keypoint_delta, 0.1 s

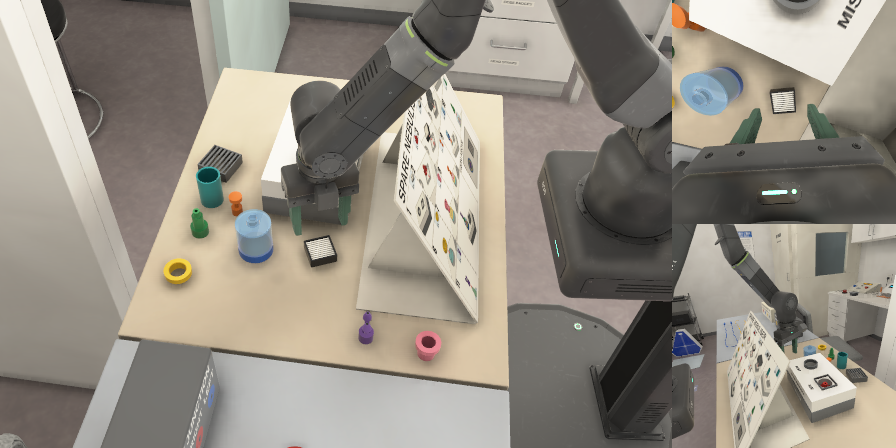R -13 858 736, 0 100 0, 96 0 29, 66. Base. Camera 1737, 1 76 65, 100 -1 0

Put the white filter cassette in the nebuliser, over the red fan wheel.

R501527495499501498499501498 B500500500
